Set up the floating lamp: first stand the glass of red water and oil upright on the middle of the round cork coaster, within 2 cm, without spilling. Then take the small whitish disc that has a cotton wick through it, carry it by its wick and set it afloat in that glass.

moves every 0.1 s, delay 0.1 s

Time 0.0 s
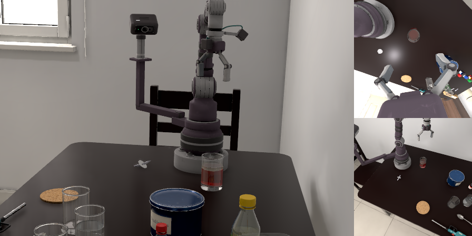C512 R529551618500600500563500422092e526517663

hold
R500506500503496500500
R501516500508490501500
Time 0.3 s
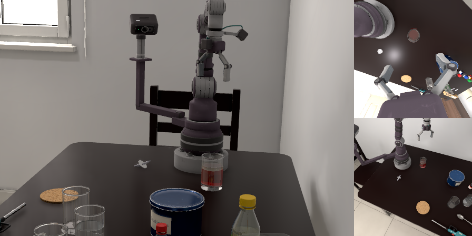C512 R529551618500600500563500423092e526517663

R501530501514481501500
R502543501520473501500
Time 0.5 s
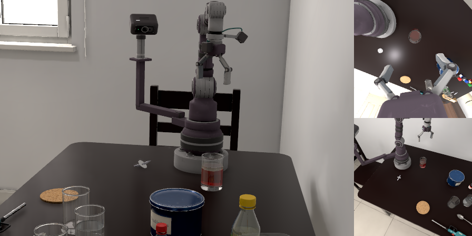C512 R529555617499600507570506429092e526518661

R502552502525468499500
R503556501527466496500
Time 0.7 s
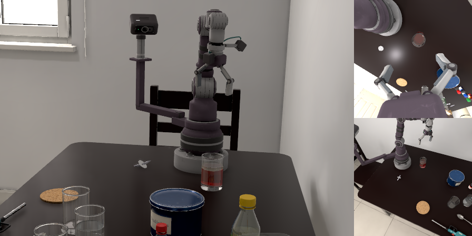C512 R529564618497598520581514443092e526519656

R503557502528466493500
R502557502529467491500
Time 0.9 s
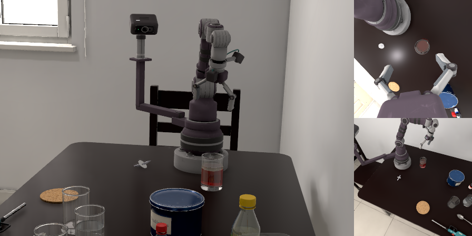C512 R530573618495594535591519463092e527522648

R502557502529468489500
R502557501529469486500
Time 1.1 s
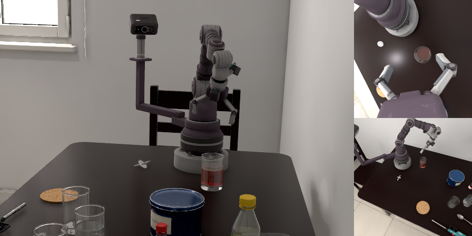C512 R530583618493587549597517484092e528527639

R502551501527474486500
R502542501522479487500
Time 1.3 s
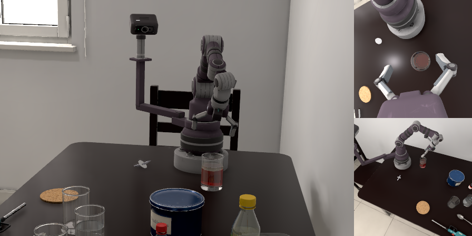C512 R530592618491578561599510503092e528535631

R501529501515487491500
R501516501508493495500
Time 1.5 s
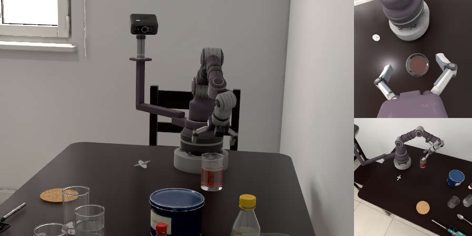C512 R531598618489572568599502513092e528541627

hold
hold
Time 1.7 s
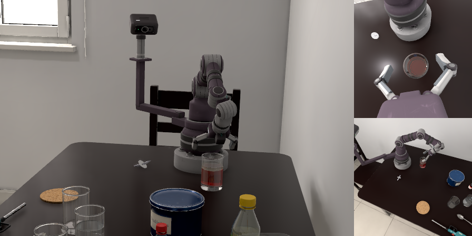C512 R531599619489570570599500515092e528543626

hold
R500501500
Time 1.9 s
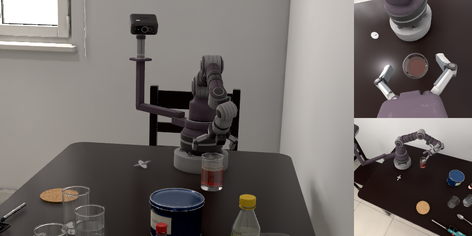C512 R531599619489570570599500515092e528543626

R500505500
R500511500500500500485
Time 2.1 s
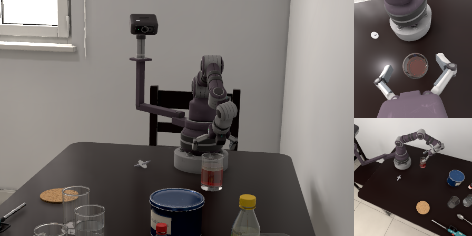C512 R531600619489570570599500515092e528543626

R500517500
R500521500
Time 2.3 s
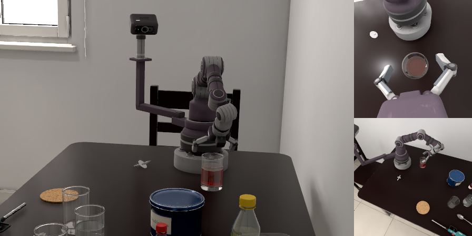C512 R531602619489570570599500515090e528545625

R500521500
R501518500
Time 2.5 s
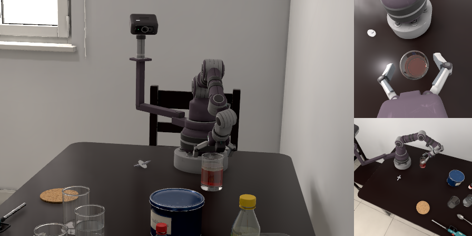C512 R531606619489570570599500515077e529547624

R501512500499500500500
R500506500
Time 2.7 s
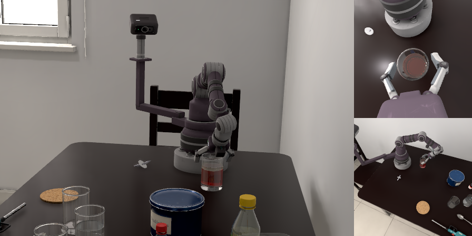C512 R531608619489570570599500515077e529549624

hold
R500500500500500500460
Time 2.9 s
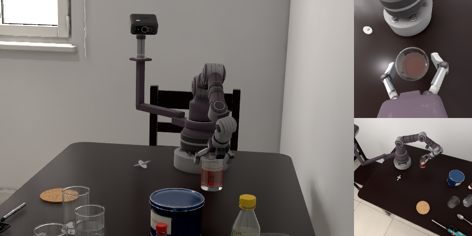C512 R531609619489571570599500515077e530549623

R500500500500500500460
R500500500500500500460
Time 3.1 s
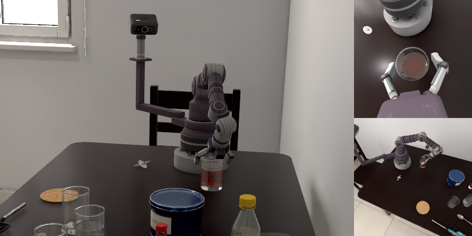C512 R531609619489571570599500515075e530549623

R500500500500500500460
R500500500500500500460
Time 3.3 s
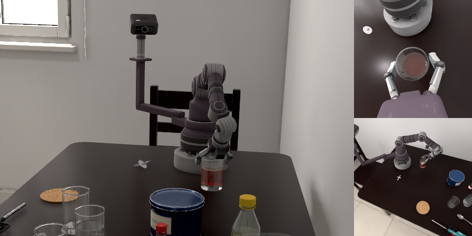C512 R531609619489571570599500515061e530549623

R500500500500500500460
R500500500500500500490
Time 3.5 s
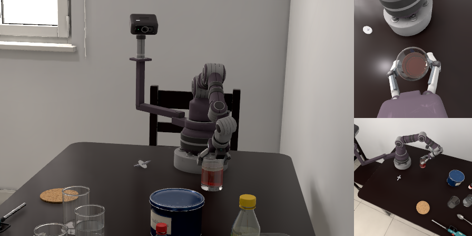C512 R531609619489571570599500515059e530549623

R500500500500500500490
R500500500500500500490
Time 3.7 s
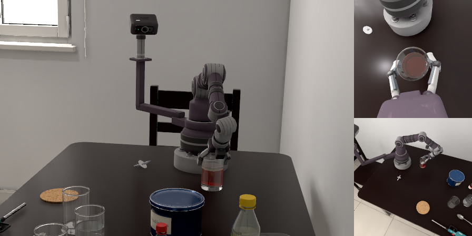C512 R531609619489571570599500515059e530549623

hold
hold
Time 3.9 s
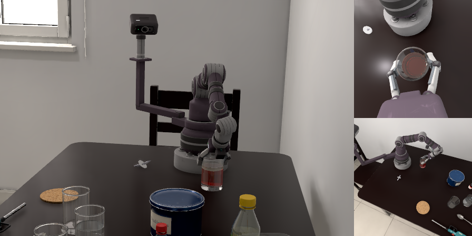C512 R531609619489571570599500515059e530549623

hold
hold
